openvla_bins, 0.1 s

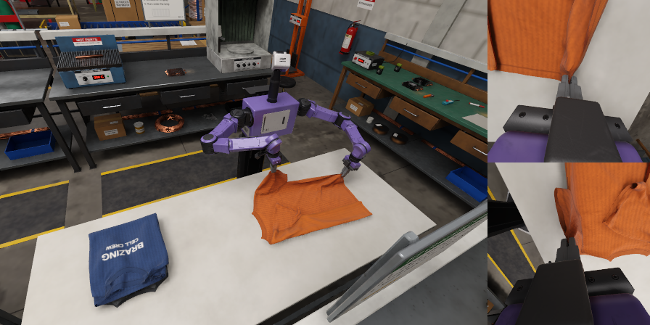R 172 42 1339, 10 70 71, 33 65 -69, 3. L 637 73 1478, -24 74 63, -33 -67 66, 5. Base. Camera 1909, 7 -74 -67

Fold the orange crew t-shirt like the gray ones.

128 129 128 128 128 128 0 128 128 128 128 128 128 18 128 128 128
